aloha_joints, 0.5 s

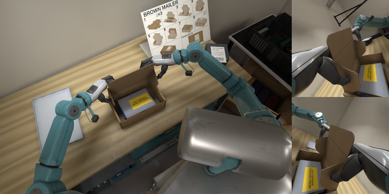R joints 61 37 -31 104 82 -60 -6, 571 -97 184, 12 50 -86, 58 67 47, 60, tips 15 9 125, 21 84 125, 4 84 125. L joints 80 47 -60 98 104 -43 -15, 578 92 184, 8 -51 -86, -53 70 -47, 60, tips 14 -9 124, 21 -85 125, 4 -83 125. Torso joints 208. Base. Camera 119 184 913, 43 -24 -87, -51 -86 -1
[1.401, 0.825, -1.048, 1.716, 1.809, -0.751, -0.264, 0.62, 0.014, -0.009, 0.124, 0.021, -0.085, 0.125, 0.004, -0.083, 0.125, 1.067, 0.647, -0.544, 1.810, 1.437, -1.052, -0.107, 0.62, 0.015, 0.009, 0.125, 0.021, 0.084, 0.125, 0.004, 0.084, 0.125, 0.208, 0.000, 0.000, 0.000]

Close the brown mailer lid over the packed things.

[1.425, 0.884, -1.184, 1.924, 1.397, -0.722, 0.138, 0.60, 0.015, -0.011, 0.124, 0.021, -0.082, 0.125, 0.004, -0.084, 0.125, 1.010, 0.695, -0.631, 2.005, 1.145, -1.080, 0.141, 0.60, 0.017, 0.011, 0.124, 0.021, 0.084, 0.125, 0.004, 0.084, 0.125, 0.208, 0.000, 0.000, 0.000]
